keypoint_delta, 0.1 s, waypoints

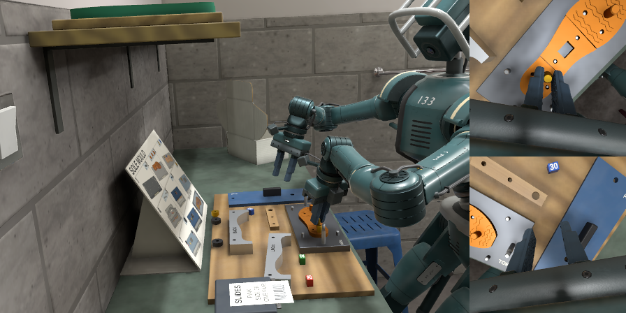R 123 424 1329, -30 95 -5, -69 -18 70, 35. L 195 479 1118, -17 95 27, 85 0 52, 12. Base. Camera 547, -1 26 97, 100 5 0

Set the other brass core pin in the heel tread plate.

R500500500 L499507500497501498504501503 B500500500
